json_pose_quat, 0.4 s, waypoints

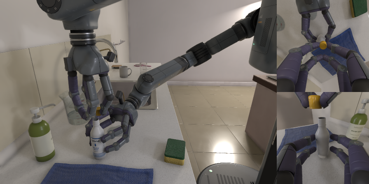R 686 451 58, 28 93 -23, 96 -29 0, 42, tips 22 -29 176, 22 32 176, -22 32 176, -22 -32 176. L 686 474 170, -1 0 -100, -88 47 1, 16, tips 22 18 175, 22 -17 175, -22 -6 174, -22 6 174. Camera 462 858 386, 22 -91 -35, -97 -23 -1
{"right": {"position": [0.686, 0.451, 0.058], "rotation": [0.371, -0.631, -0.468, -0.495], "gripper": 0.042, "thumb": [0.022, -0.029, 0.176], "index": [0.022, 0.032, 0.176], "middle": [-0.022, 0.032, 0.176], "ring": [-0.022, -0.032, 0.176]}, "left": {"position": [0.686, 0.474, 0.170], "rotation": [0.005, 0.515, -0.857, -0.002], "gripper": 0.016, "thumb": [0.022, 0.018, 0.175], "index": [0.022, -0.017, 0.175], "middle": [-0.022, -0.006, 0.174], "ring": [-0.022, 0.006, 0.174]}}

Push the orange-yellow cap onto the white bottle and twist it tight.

{"right": {"rotation": [0.370, -0.631, -0.468, -0.496], "gripper": 0.034, "thumb": [0.022, -0.027, 0.175], "index": [0.022, 0.031, 0.176], "middle": [-0.022, 0.028, 0.176], "ring": [-0.022, -0.024, 0.176]}, "left": {"position": [0.696, 0.482, 0.168], "rotation": [-0.003, 0.568, -0.823, 0.000], "gripper": 0.001, "thumb": [0.022, -0.011, 0.159], "index": [0.022, 0.025, 0.150], "middle": [-0.022, 0.032, 0.147], "ring": [-0.022, -0.032, 0.147]}}
